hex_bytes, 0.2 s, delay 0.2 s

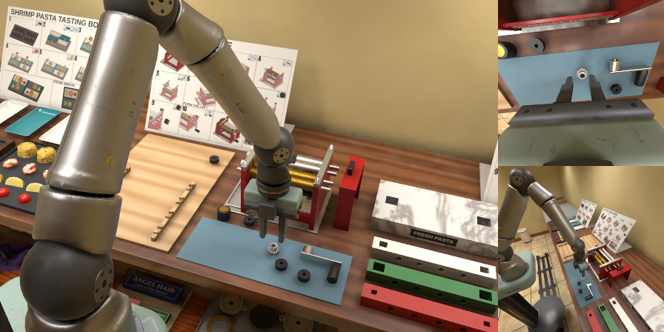R 63 721 750, 3 100 -2, 94 -4 -35, 30. Base. Camera 777, 1 59 81, 100 -2 0

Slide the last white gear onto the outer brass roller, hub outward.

7F97FC85C800800800B95800800800
